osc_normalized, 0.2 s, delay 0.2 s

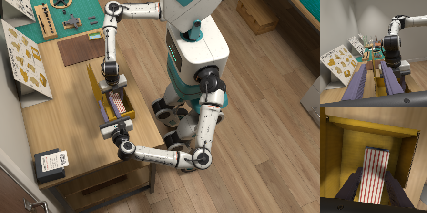R 439 -13 31, 0 0 -100, -99 -11 0, 55. L 501 146 268, 10 -99 -9, -99 -10 0, 36. Base. Camera 552 903 1424, -20 -49 -85, -95 30 5

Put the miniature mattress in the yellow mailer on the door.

[0.000, 0.000, 0.000, 0.000, 0.000, 0.000, -0.09, 0.000, 0.000, 0.000, 0.000, 0.000, 0.000, 0.44, 0.000, 0.000, 0.000]
